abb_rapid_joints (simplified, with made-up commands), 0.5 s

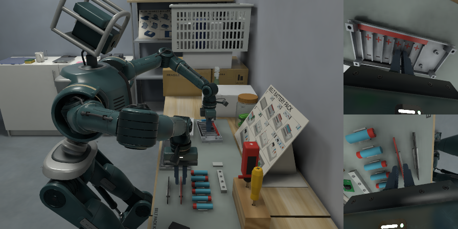R joints 110 49 -124 127 -91 68 -16, 351 -189 58, 0 0 -100, -100 -1 0, 13. L joints 103 48 -125 92 99 -65 45, 490 287 26, 0 0 -100, 9 -100 0, 5. Torso joints 294. Base. Camera 355 -1007 643, -4 92 -38, 100 3 -1
T_ROB_R: MoveAbsJ [109.5,48.6,-123.7,126.8,-90.5,67.5,-16.2], v10, fine, tool0;
T_ROB_R: g_MoveTo 13.4;
T_ROB_L: MoveAbsJ [103.2,47.7,-124.8,92.1,99.0,-65.0,44.8], v10, fine, tool0;
T_ROB_L: g_MoveTo 5.2;
Set_torso [293.7];
Set_base [0.0,0.0,0.0];

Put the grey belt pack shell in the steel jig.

T_ROB_R: MoveAbsJ [109.5,48.6,-123.7,126.9,-90.6,67.5,-16.2], v10, fine, tool0;
T_ROB_L: MoveAbsJ [104.5,48.2,-124.1,92.8,99.5,-66.7,44.8], v20, fine, tool0;
T_ROB_L: g_MoveTo 0.0;
